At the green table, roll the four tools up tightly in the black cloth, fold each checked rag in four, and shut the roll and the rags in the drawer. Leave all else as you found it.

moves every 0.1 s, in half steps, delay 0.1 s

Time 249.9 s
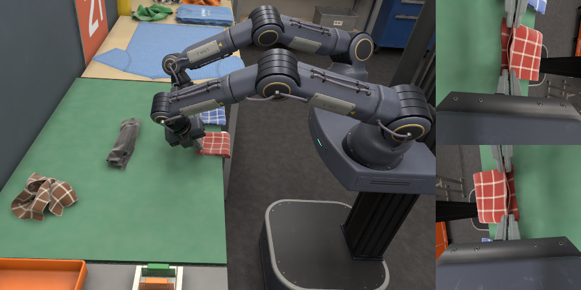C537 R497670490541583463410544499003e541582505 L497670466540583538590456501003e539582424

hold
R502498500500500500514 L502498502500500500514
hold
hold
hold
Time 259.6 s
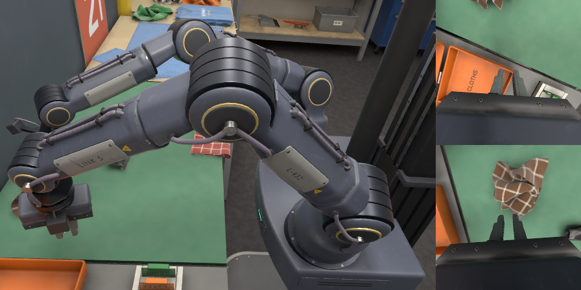C537 R414654399483598500499500600017e490570434 L436643358491597521594501534017e507545335

R498512500500500500518
R494528502
R494538502
R494534502
R496534502
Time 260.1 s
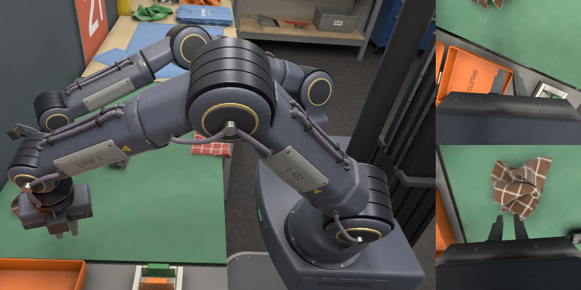C537 R412659399483599500499500600034e488575433 L436643358491597521594501534017e507545335

R496536502
R498536502
R500534502
R500536502
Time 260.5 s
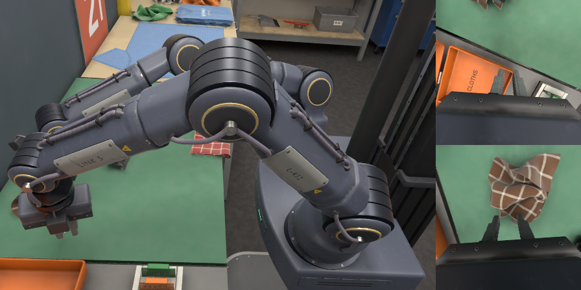C537 R411667399483599500499500600035e487580432 L436643358491597521594501534017e507545335

R500534502
R502522502
hold
hold
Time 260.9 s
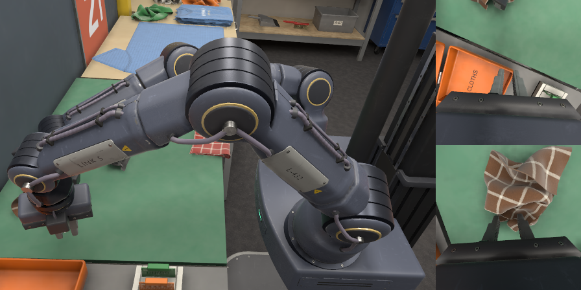C537 R411673399483598500499500600035e486583431 L436643358491597521594501534017e507545335

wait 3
R502502500
hold
hold
R502500502
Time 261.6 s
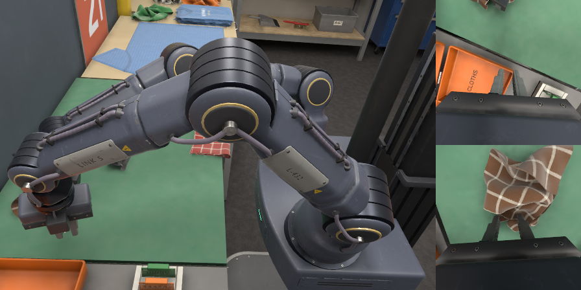C537 R411673399483598500499500600035e486583431 L436643358491597521594501534017e507545335

hold
R500502502
hold
hold
hold
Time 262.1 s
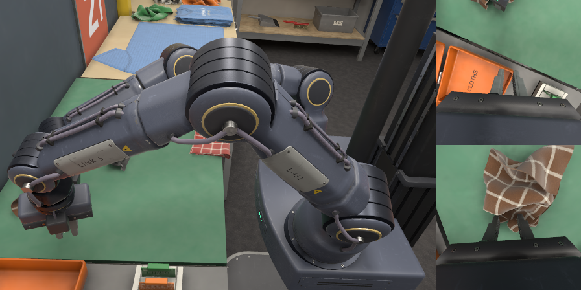C537 R411673399483598500499500600035e486584431 L436643358491597521594501534017e507545335

hold
R502500502500500500490
R502500502500500500490
R502502500500500500490
R502502500500500500490
R502500500498500500490
R502500500498500500490
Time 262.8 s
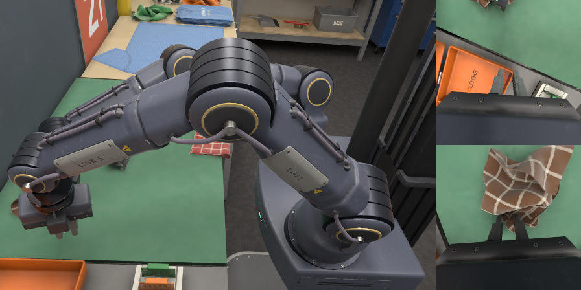C537 R411674399483599500499499600015e486584431 L436643358491597521594501534017e507545335

R502502502500500500493
R502502502500500500494
hold
R502506506 L500500502
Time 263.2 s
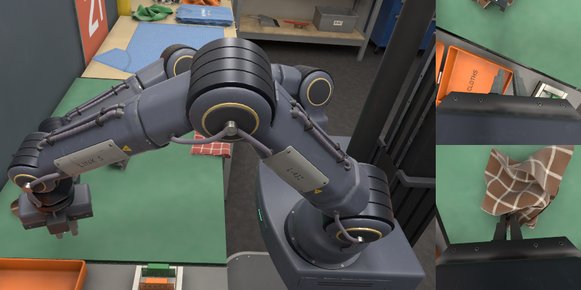C537 R411673399482598499499501600006e486584431 L436643358491597521594501534017e507545335

hold
R502504506
R502504506502500500490
hold
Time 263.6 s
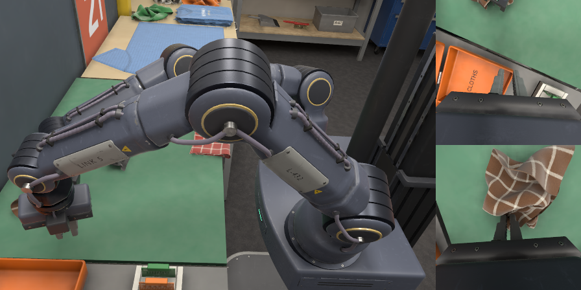C537 R411673399483598499499501600004e486584431 L436644358491597521594501534017e507546335

R502502506
hold
hold
hold
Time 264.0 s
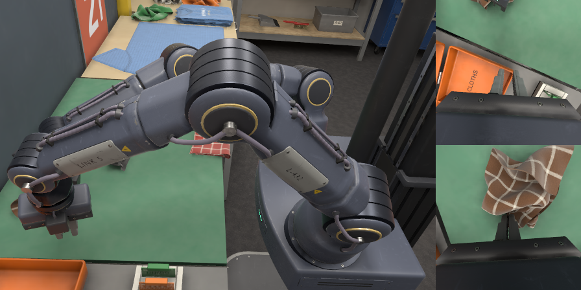C537 R411673399482598499499500600002e486584431 L436644358491597521594501534017e507545335

hold
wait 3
R510486503500500502500
R522468502500500504500
R532460501501500506500
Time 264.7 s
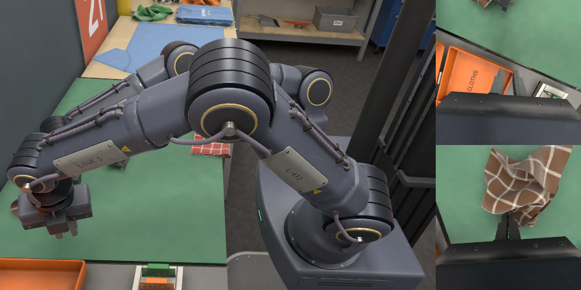C537 R413671399481598500499500600002e487579432 L435644358491597521594501534017e507545335

R538468501501502506500
R544480500500500504500
R550486502500500504500
R554490503500500504500
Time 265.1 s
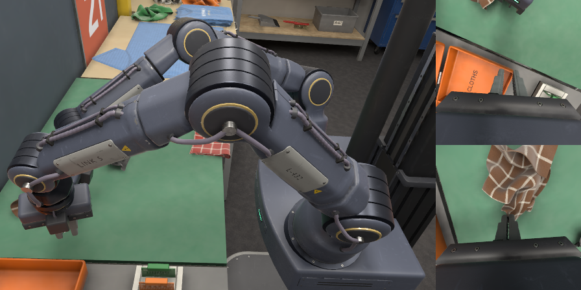C537 R421666399478597500499500600002e492567433 L435644358491597521594501534017e507545335

R556490503500500504500
R556492503500500504500
R556494501500500504500
R554494501500500504500
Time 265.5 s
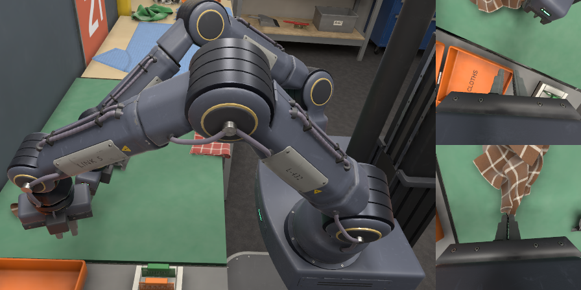C537 R432665399474597500499500600002e498557432 L436644358491597521594501534017e507545335

R554494503500500504500
R554492503500500504500
R554492501500500504500
R554492501500500504500
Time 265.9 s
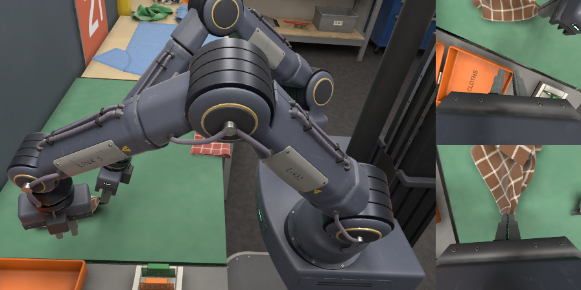C537 R443663400471596500499500600002e505550430 L436644358491597521594501534017e507545335

R552494502500500504500
R534496503
R514498503
hold
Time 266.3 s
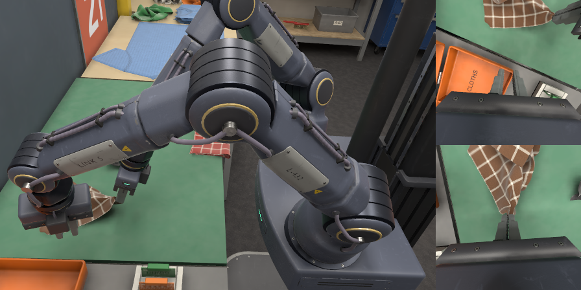C537 R450663400470595500499499600002e509546427 L436644358491597521594501534017e507545335

hold
hold
L487502515500486500523
L472506530500472502500
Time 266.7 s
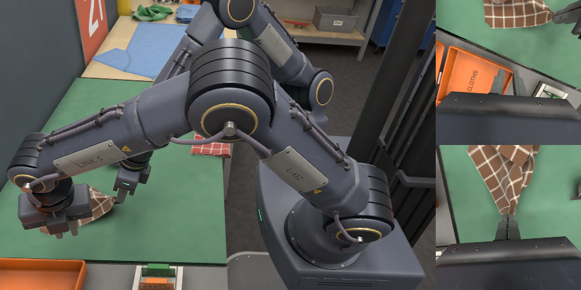C537 R450663400470595500499499600002e509546427 L435644359491597521593501537017e507546336

L465508541500466502500
L467508539500464502500
L465508537500464502500
L467508537500466502500
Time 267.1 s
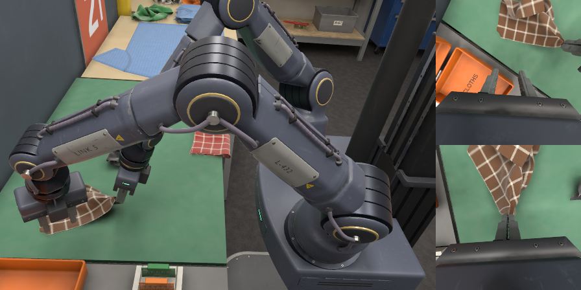C537 R450663400470595500499499600002e509546427 L427646366485597518581502559040e503548344

L467510537500466502500
L467510539500464502500
L467508537498464502500
L467508535498466502500
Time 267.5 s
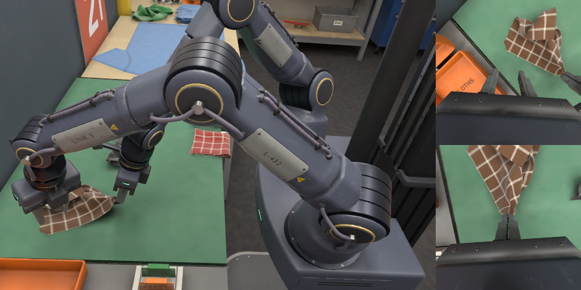C537 R450663400470595500499499600002e509546427 L420648374480597513563503577040e499552354

L467508537500466502500
L467508537500466502500
L467508537500464502500
L471508533500466502500
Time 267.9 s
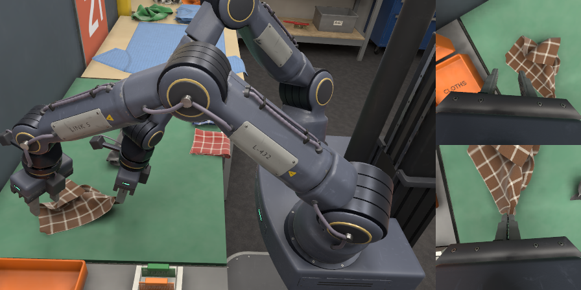C537 R450663400470595500499499600002e509546427 L413650381477597507542503591040e496559364

L482504522500480502500
hold
hold
L502498500500500500500
hold
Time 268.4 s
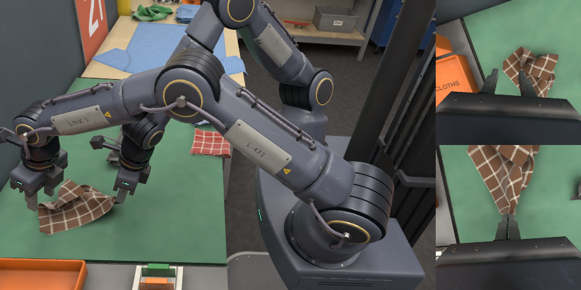C537 R450663400470595500499499600002e509546427 L410651384476597505534504594040e495562368

hold
L502512498500500496494
L502528498499500492500
L504538498499500490500
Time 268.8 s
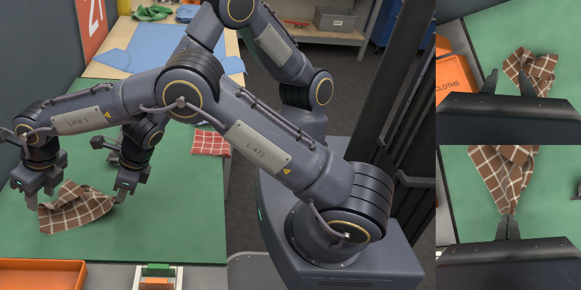C537 R450663400470595500499499600002e509546427 L410653384478597505534503594039e493564368

L504536500499502492500
L504534500499502492500
L502534500499500492500
L502536498499500490500
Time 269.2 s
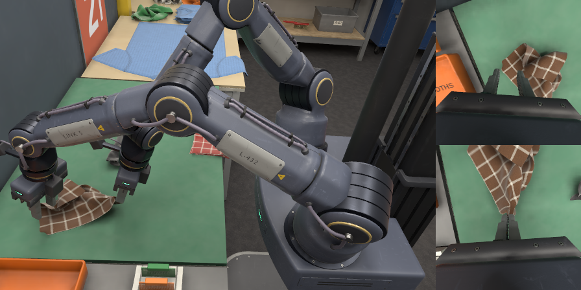C537 R450663400470595500499499600002e509546427 L410660384484599504535501594034e490572368

L502536498499502490500
L502536498
L502534500500500496500
L502534500
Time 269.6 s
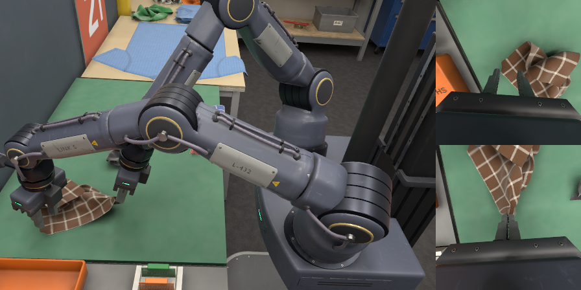C537 R450663400470595500499499600002e509546427 L410668383490599504535500594034e487579368

L502534500
L502520500
L502506500
hold
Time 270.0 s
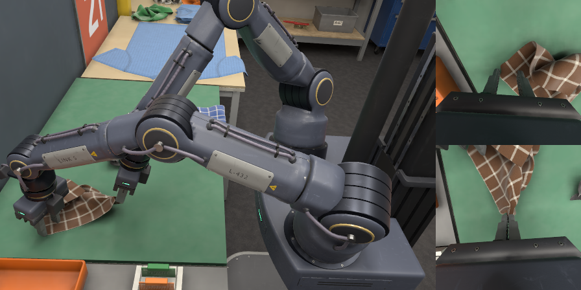C537 R450663400470595500499499600002e509546427 L410674383491599504535500594034e486583368

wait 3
L502500502
L502502502
L502504500
L502502500
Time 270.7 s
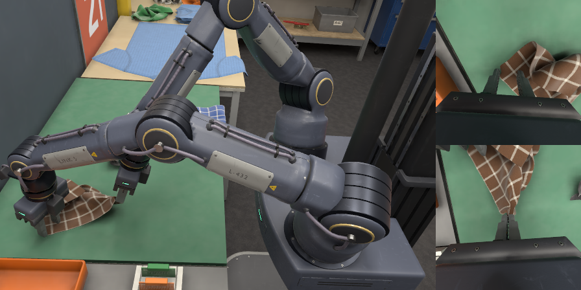C537 R450663400470595500499499600002e509546427 L410674384490599504535500594034e486583368

L502502500
hold
L502504500
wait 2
L502504500500500500490
L502504500500500500490
L502504500500500500490
hold
